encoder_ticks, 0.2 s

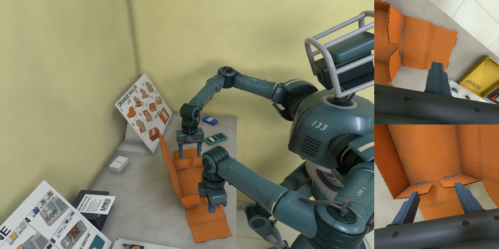R joints 103 32 -108 87 -77 77 -44, 515 -145 80, 1 6 -100, 100 10 1, 67. L joints 101 39 -98 97 -82 86 -117, 480 163 105, 1 -1 -100, -10 100 -1, 0. Torso joints 324. Base. Camera 600 656 742, -8 -84 -53, -99 11 -2
3218,2415,825,3037,1175,2929,1549,67,3194,2488,928,3148,1115,3031,715,0,324,0,0,2048

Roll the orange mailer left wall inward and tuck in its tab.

3203,2410,817,3032,1170,2920,1547,68,3165,2548,909,3166,1081,3014,672,0,323,0,0,2048
